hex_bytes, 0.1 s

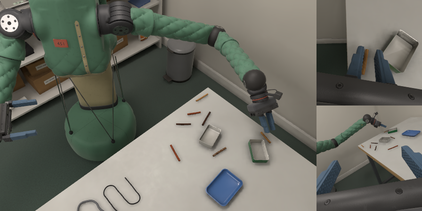R -409 690 516, 96 7 25, 24 10 -96, 110. L 458 886 607, 33 66 -68, -90 -1 -44, 20. Camera 949, 0 77 63, 100 0 0

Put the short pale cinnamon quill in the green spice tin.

8008008008008008000007D4800840800800800D0C
